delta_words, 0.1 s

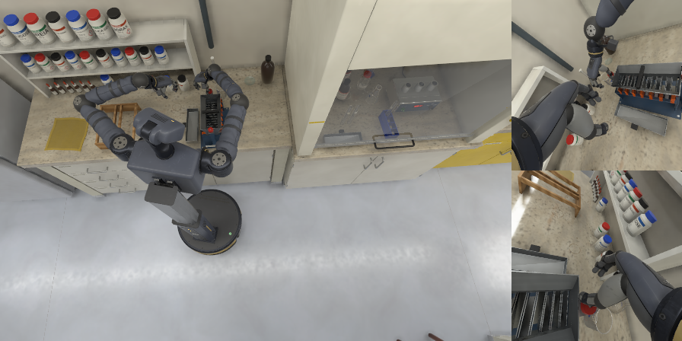R -336 1466 1097, 1 100 -1, -92 1 39, 48, tips 28 13 125, 24 76 125, 6 76 125, -10 40 66, -22 39 59. L -474 1305 950, 0 100 0, -64 0 -76, 46, tips 15 -16 124, 24 -77 126, 7 -77 125, -10 -40 66, -21 -39 60. Base. Camera 1690, -1 93 36, 100 1 0

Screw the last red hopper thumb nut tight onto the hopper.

R right 13 down 1 away 14 tipaway 0 close 9t490510499i500500500m500500500r500500500l500500500 L right 1 down 1 away 2 tipaway 0 close 1t500500500i500500500m500500500r500500500l500500500
